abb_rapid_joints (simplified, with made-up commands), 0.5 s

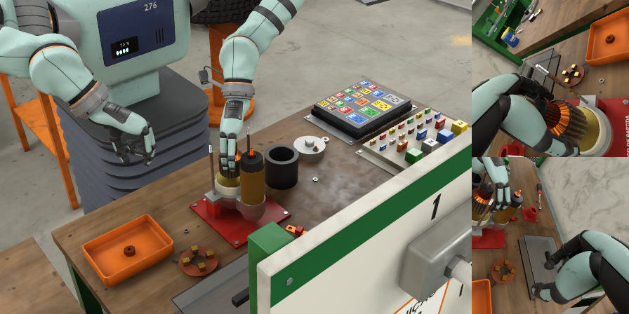R joints 130 87 -123 123 114 -40 22, 447 -218 252, 0 0 -100, 76 65 0, 14, tips 12 21 105, 13 58 105, 5 37 62. L joints 113 45 -110 120 64 -42 89, 420 -2 141, 0 0 -100, -71 70 0, 65, tips 13 0 105, 18 -78 106, 3 -78 105. Torso joints 278. Base. Camera 1133 -520 795, -64 48 -60, 62 79 -3
T_ROB_R: MoveAbsJ [130.1,87.4,-123.3,122.6,113.8,-40.2,22.5], v10, fine, tool0;
T_ROB_R: g_MoveTo 13.9;
T_ROB_R: Set_thumb [12.2,20.7,104.5];
T_ROB_R: Set_index [12.6,57.9,105.3];
T_ROB_R: Set_middle [5.4,36.6,61.8];
T_ROB_L: MoveAbsJ [113.2,45.1,-110.0,120.5,63.8,-42.1,89.3], v10, fine, tool0;
T_ROB_L: g_MoveTo 64.7;
T_ROB_L: Set_thumb [12.8,-0.4,104.8];
T_ROB_L: Set_index [17.8,-77.5,105.5];
T_ROB_L: Set_middle [3.5,-77.9,105.5];
Set_torso [278.3];
Set_base [0.0,0.0,0.0];

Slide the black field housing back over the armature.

T_ROB_R: MoveAbsJ [130.2,87.3,-123.3,122.7,113.8,-40.2,22.6], v10, fine, tool0;
T_ROB_R: g_MoveTo 14.5;
T_ROB_R: Set_thumb [12.4,21.1,104.6];
T_ROB_R: Set_index [12.6,57.8,105.3];
T_ROB_R: Set_middle [5.4,36.9,61.2];
T_ROB_L: MoveAbsJ [123.7,50.3,-111.1,122.3,78.6,-39.1,79.4], v150, fine, tool0;
T_ROB_L: g_MoveTo 74.2;
T_ROB_L: Set_thumb [12.8,6.6,104.8];
T_ROB_L: Set_index [17.8,-85.4,105.6];
T_ROB_L: Set_middle [3.5,-85.7,105.4];
Set_base [0.0,0.1,0.0];
